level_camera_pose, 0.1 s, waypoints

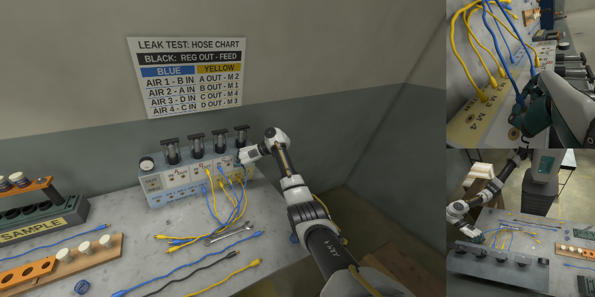R 86 509 614, -31 77 56, -87 0 -49, 6, tips 24 33 105, 18 61 108, 6 45 62, -10 43 56, -22 42 50. Base. Head -22 33. Camera 1498, 0 56 83, 100 0 0
R521627404469577556413500451006t500500500i500500500m500500500r500500500l500500500 B500500500 E500500

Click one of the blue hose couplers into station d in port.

R522627403470575558411500454015t495494501i499507499m500499506r500498504l501497506 E499504
